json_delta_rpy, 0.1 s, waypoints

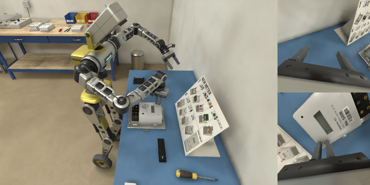R 477 -77 980, 0 0 -100, -99 14 0, 14. L 533 304 1062, 69 -32 -65, -42 -91 0, 90. Base. Camera 589 -891 1737, -22 74 -64, 96 29 0

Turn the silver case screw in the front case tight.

{"right": {"position": {"x": -0.3, "y": 0.0, "z": 0.7}, "rotation": {"roll": 0.0, "pitch": 0.0, "yaw": 26.1}}, "left": {"position": {"x": -0.2, "y": -0.1, "z": 0.3}, "rotation": {"roll": -0.4, "pitch": 0.1, "yaw": 0.8}}, "base": {"forward": 0.1, "left": 0.0, "turn_left": 0.0}}
